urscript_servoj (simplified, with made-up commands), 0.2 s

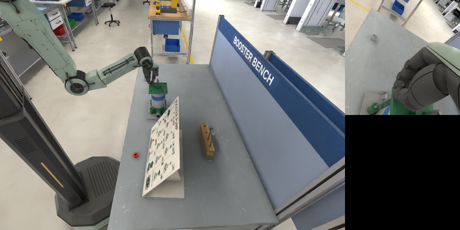R joints 13 8 106 32 -89 -50, 573 7 217, 3 3 -100, 73 68 5, 2, tips 22 45 147, 29 59 146, 5 73 150, -13 52 68. Torso joints 841. Base. Camera 159 -857 808, 42 60 -68, 84 -54 4
servoj([0.2355, 0.1400, 1.8434, 0.5644, -1.5589, -0.8721])
rq_move(252)
set_thumb([0.022, 0.045, 0.147])
set_index([0.029, 0.059, 0.146])
set_middle([0.005, 0.073, 0.150])
set_ring([-0.013, 0.052, 0.068])
set_torso([0.841])
set_base([0.000, 0.000, 0.0000])

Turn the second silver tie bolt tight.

servoj([0.2351, 0.1420, 1.8346, 0.5645, -1.5499, -0.8731])
rq_move(255)
set_thumb([0.022, 0.046, 0.146])
set_index([0.030, 0.061, 0.146])
set_middle([0.001, 0.072, 0.148])
set_base([0.000, 0.000, -0.0002])
